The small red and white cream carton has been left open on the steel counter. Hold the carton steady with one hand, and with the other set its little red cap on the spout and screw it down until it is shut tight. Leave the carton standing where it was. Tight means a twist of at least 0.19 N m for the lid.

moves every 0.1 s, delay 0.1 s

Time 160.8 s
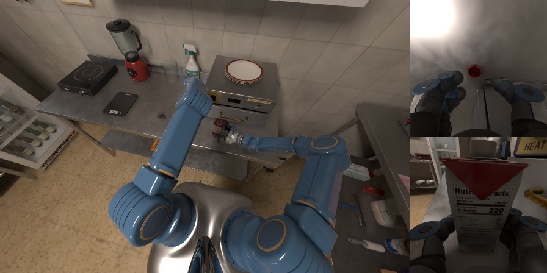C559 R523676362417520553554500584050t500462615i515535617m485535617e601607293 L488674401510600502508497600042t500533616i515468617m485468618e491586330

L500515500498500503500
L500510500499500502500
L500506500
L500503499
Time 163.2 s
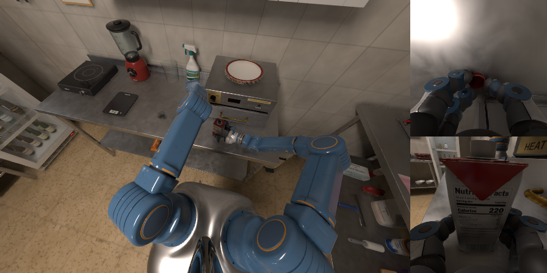C559 R523676362417520553554500584050t500462615i515535617m485535617e601607294 L488681401506600500508500600012t500519616i517481618m484488617e491593331

hold
Li497505498
Lt500496498
hold
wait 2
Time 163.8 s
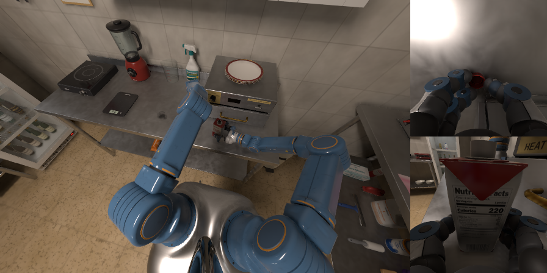C559 R523676362417520553554500584050t500462615i515535617m485535617e601607294 L488681401505600500508500600012t500519616i517481618m484487617e491593331

hold
L500499500
L500497500
L498493499i496505498m502500500
L496489498t500498500e504492497
L492486495501501500500t500499500i501502499m500501499
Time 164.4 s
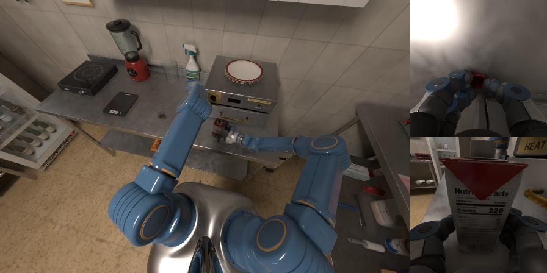C559 R523676362417520553554500584050t500462615i515535617m485535617e601607294 L487679400506600500508500600009t500517615i515483617m485487617e491592331

L488484492501503500500t500499500
L488484491502508501500t500500501i502501501m499501501
L490488492504512501500t500497501i501504503m499504503
L492491492505514501500
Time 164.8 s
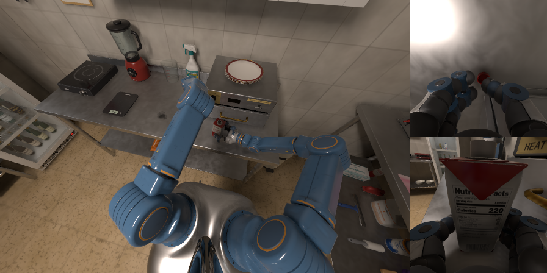C559 R523676362417520553554500584050t500462615i515535617m485535617e601607294 L482672397505600502517497599007t500516615i515485617m485487617e493582328

L491492492505515501500t500496501i500507502m500506501
L491492493505516502500t500495500i500507499m500506499
L493494494504512502500t500495500
L497497497502505501500t500498499i500503499m500501500
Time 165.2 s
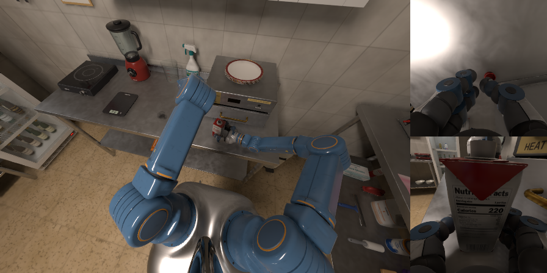C559 R523676362417520553554500584050t500462615i516535617m485535617e601607294 L479669394505600508536491593000t500512616i515489621m485491620e493575326

Lt500497498i500503499m500503499
L501500500500500500500t500497498i500503499m500503499
hold
hold
